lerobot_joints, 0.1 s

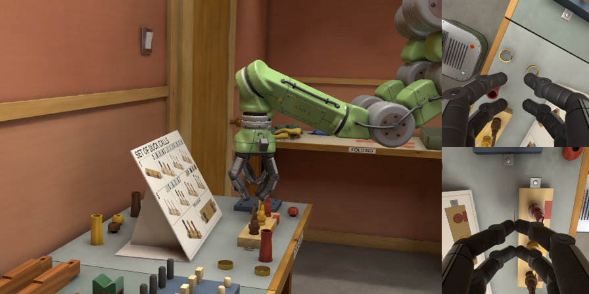R joints -18 -3 45 63 131 127 -30, 514 -71 959, 7 -4 -100, -100 -3 -7, 0, tips 18 -7 147, 18 6 147, -18 6 147, -18 -6 147. L joints 15 -19 61 72 119 149 -51, 447 297 1007, 0 0 -100, 91 42 0, 19, tips 19 17 146, 18 -18 147, -18 -18 146, -18 17 146. Torso joints 847. Base. Camera 205 1490 1301, 26 -95 -15, -96 -26 3
{"right_j1.pos": -18.0, "right_j2.pos": -2.8, "right_j3.pos": 45.1, "right_j4.pos": 62.9, "right_j5.pos": 131.2, "right_j6.pos": 127.4, "right_j7.pos": -29.7, "right_grip.pos": 0, "right_thumb_x.pos": 18.3, "right_thumb_y.pos": -7.1, "right_thumb_z.pos": 146.7, "right_index_x.pos": 18.4, "right_index_y.pos": 6.0, "right_index_z.pos": 147.1, "right_middle_x.pos": -18.4, "right_middle_y.pos": 6.2, "right_middle_z.pos": 146.6, "right_ring_x.pos": -18.4, "right_ring_y.pos": -6.1, "right_ring_z.pos": 146.6, "left_j1.pos": 15.0, "left_j2.pos": -19.1, "left_j3.pos": 60.7, "left_j4.pos": 71.5, "left_j5.pos": 118.7, "left_j6.pos": 148.9, "left_j7.pos": -51.1, "left_grip.pos": 15, "left_thumb_x.pos": 18.5, "left_thumb_y.pos": 17.2, "left_thumb_z.pos": 146.4, "left_index_x.pos": 18.4, "left_index_y.pos": -17.8, "left_index_z.pos": 146.6, "left_middle_x.pos": -18.4, "left_middle_y.pos": -17.7, "left_middle_z.pos": 146.4, "left_ring_x.pos": -18.4, "left_ring_y.pos": 17.3, "left_ring_z.pos": 146.3, "t1.pos": 847.5, "forward.pos": 0.0, "left.pos": 0.0, "turn_left.pos": 0.0}

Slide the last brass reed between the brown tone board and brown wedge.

{"right_j1.pos": -24.6, "right_j2.pos": -8.8, "right_j3.pos": 50.7, "right_j4.pos": 66.6, "right_j5.pos": 127.9, "right_j6.pos": 131.3, "right_j7.pos": -27.0, "right_grip.pos": 0, "right_thumb_x.pos": 18.3, "right_thumb_y.pos": -2.8, "right_thumb_z.pos": 144.6, "right_index_x.pos": 18.4, "right_index_y.pos": -0.7, "right_index_z.pos": 144.1, "right_middle_x.pos": -18.4, "right_middle_y.pos": -0.4, "right_middle_z.pos": 143.9, "right_ring_x.pos": -18.4, "right_ring_y.pos": 0.6, "right_ring_z.pos": 143.7, "left_j1.pos": 15.0, "left_j2.pos": -19.2, "left_j3.pos": 60.8, "left_j4.pos": 71.6, "left_j5.pos": 118.7, "left_j6.pos": 149.0, "left_j7.pos": -51.2, "left_grip.pos": 15, "left_thumb_x.pos": 18.5, "left_thumb_y.pos": 17.0, "left_thumb_z.pos": 146.4, "left_index_x.pos": 18.4, "left_index_y.pos": -18.1, "left_index_z.pos": 146.6, "left_middle_x.pos": -18.4, "left_middle_y.pos": -17.2, "left_middle_z.pos": 145.9, "left_ring_x.pos": -18.4, "left_ring_y.pos": 16.8, "left_ring_z.pos": 146.2, "t1.pos": 847.3, "forward.pos": 0.0, "left.pos": 0.0, "turn_left.pos": 0.0}
